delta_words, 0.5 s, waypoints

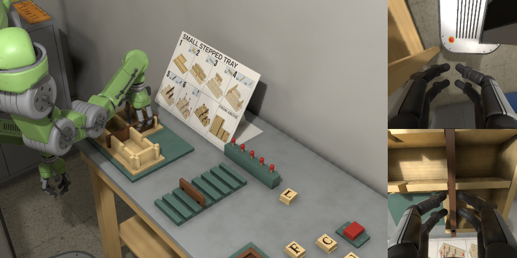R -199 1115 1491, -2 100 0, -63 -1 78, 21, tips 19 -18 147, 18 18 147, -18 18 146, -18 -18 147. L -510 1350 1390, 0 100 0, -91 0 -41, 9, tips 18 13 147, 18 -12 146, -18 -12 147, -18 13 146. Base. Camera 1980, 0 61 79, 100 0 0

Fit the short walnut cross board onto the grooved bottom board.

R right 8 up 35 near 13 ccw 4 tipright 1 open 1t500501500i500500499m500500500 L tipaway 0 open 1t500500500i500500500m500500500r500500501 B500500500
